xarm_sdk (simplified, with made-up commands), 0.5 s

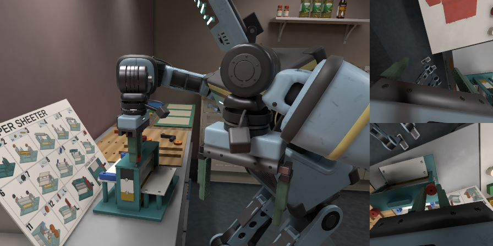R 470 78 186, -1 0 -100, 40 92 0, 26. L 329 418 240, 0 0 -100, 70 -71 0, 110. Base. Camera 506 747 471, -24 -93 -27, -97 24 3
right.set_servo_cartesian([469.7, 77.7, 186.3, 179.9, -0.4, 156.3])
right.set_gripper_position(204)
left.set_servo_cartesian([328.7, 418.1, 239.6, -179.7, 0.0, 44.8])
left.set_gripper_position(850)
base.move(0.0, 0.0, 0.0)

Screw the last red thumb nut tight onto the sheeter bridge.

right.set_servo_cartesian([469.7, 78.0, 176.9, 179.9, -0.4, 156.3])
right.set_gripper_position(158)
left.set_servo_cartesian([328.9, 418.3, 239.5, -179.7, 0.0, 44.8])
base.move(0.0, 0.1, 0.0)
